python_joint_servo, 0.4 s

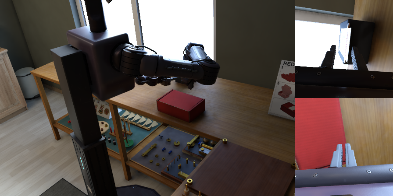R joints 69 28 -80 90 -65 -21 42, 554 -7 936, 25 28 -93, 95 12 29, 6. L joints 64 36 -133 64 47 -38 13, 693 289 866, 98 1 -18, -18 -6 -98, 34. Torso joints 800. Base. Camera -417 -1107 1723, 45 74 -49, 81 -57 -12
right.servo_j([1.210, 0.492, -1.402, 1.566, -1.137, -0.374, 0.739])
right.gripper.move(0.006)
left.servo_j([1.121, 0.623, -2.324, 1.122, 0.828, -0.665, 0.220])
left.gripper.move(0.034)
torso.move(0.800)
base.move(0.000, 0.000, 0.000)

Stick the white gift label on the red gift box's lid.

right.servo_j([1.210, 0.491, -1.401, 1.565, -1.138, -0.373, 0.740])
right.gripper.move(0.008)
left.servo_j([1.102, 0.616, -2.281, 1.084, 0.799, -0.634, 0.224])
